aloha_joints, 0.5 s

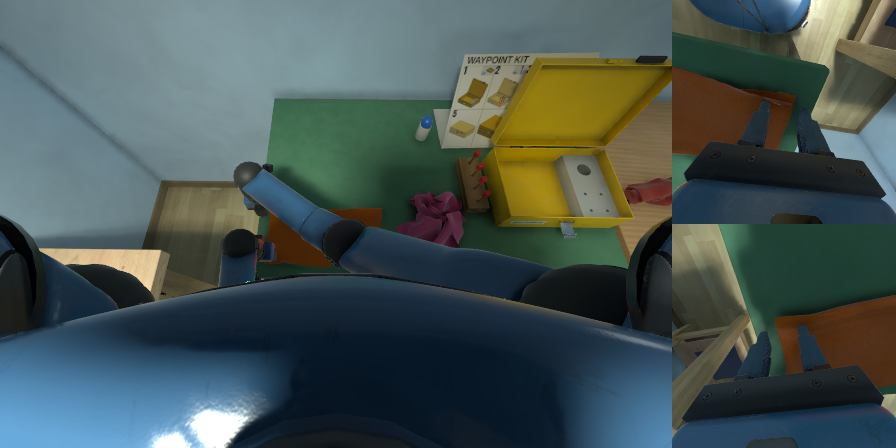R joints -51 37 46 0 -84 -129, 435 217 35, 0 0 -100, 0 -100 0, 40. L joints 1 -29 124 0 -88 -1, 288 217 36, 13 0 -99, 0 100 0, 40. Torso joints 714. Base. Head 0 69. Camera 86 0 834, 36 0 -93, 0 -100 0
[0.009, -0.503, 2.173, 0.001, -1.535, -0.012, 0.42, -0.885, 0.653, 0.801, -0.002, -1.458, -2.259, 0.42, 0.714, 0.000, 0.000, 0.000, 0.002, 1.201]

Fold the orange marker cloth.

[0.012, -0.501, 2.097, 0.003, -1.454, -0.015, 0.42, -0.881, 0.702, 0.631, -0.001, -1.336, -2.256, 0.42, 0.714, 0.000, 0.000, 0.000, 0.002, 1.201]
